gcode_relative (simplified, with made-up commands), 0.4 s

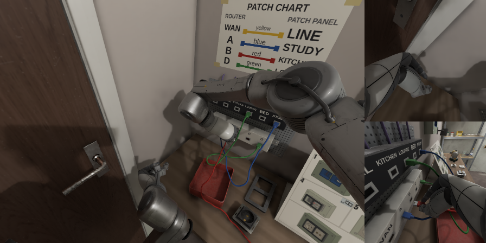R 679 5 972, 53 -22 -82, -38 -92 0, 2, tips 16 36 134, 18 59 136, 7 48 68, -11 47 60. L 489 237 919, 92 -11 -37, 3 -94 34, 12, tips 15 -30 135, 16 -70 136, 7 -47 80, -11 -44 71. Base. Head 19 37. Camera 138 30 1429, 76 26 -60, 32 -95 0

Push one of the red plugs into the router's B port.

T1 G91 G1 X-0.9 Y-10.4 Z-4.0 A0.2 B0.4 C-1.4 S0.0
T1 M100 (thumb) -2.0 -15.0 8.0
T1 M100 (index) -3.2 15.1 10.1
T1 M100 (middle) 0.0 1.0 -1.1
T2 G91 G1 X0.0 Y0.0 Z0.0 A0.0 B0.0 C0.0 S11.9
